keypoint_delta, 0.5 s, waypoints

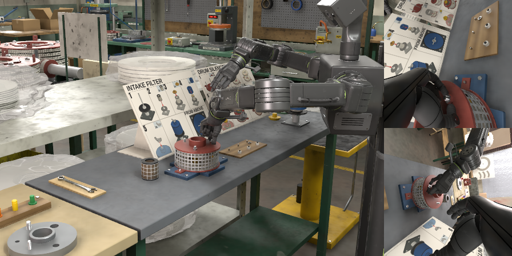R 108 382 1815, -52 84 15, -27 0 -96, 72, tips 13 -3 104, 18 82 105, 4 81 105, -11 82 102, -23 82 89. L 70 532 1632, -18 98 -5, 19 -2 -98, 8, tips 14 -25 91, 15 -54 91, 5 -37 60, -8 -34 52, -19 -34 47. Base. Camera 614, 0 28 96, 100 -1 0

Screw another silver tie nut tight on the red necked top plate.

R500500500498501496501501505t500499500i500500499m500501500r500499500l500500500 L492499513531501493507499459t501488494i502510495m500501500r500500503l501501501 B500500500
